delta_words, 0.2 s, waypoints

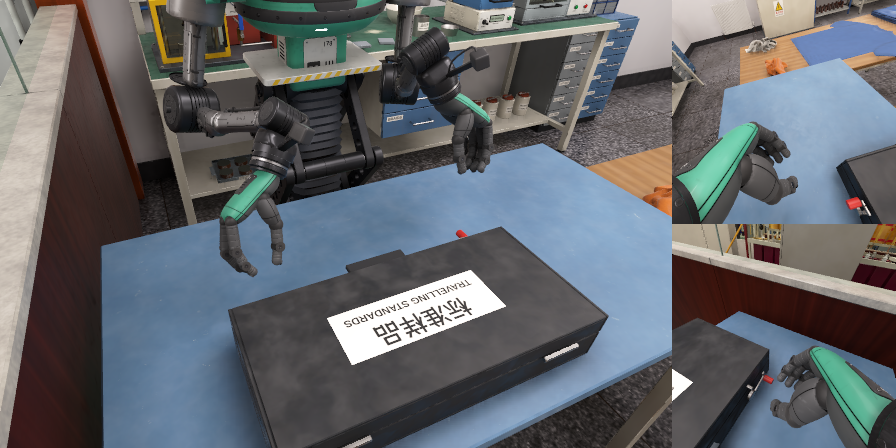R -108 451 490, 27 88 -40, -86 3 -52, 26, tips 15 26 125, 21 68 126, 4 68 126, -13 68 121, -28 70 109. L 253 402 703, 3 90 -44, -85 -20 -48, 28, tips 15 -25 125, 21 -68 126, 4 -68 125, -13 -69 121, -27 -71 109. Base. Camera 546, 0 61 79, 100 -1 0

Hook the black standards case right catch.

R left 10 down 4 near 8 tipaway 4 cw 4 tipright 3 open 1t500499500i500500500m500500500r500500500l500501500 L right 0 close 1t500500500i500500500m500500500r500500500l500500500 B500500500
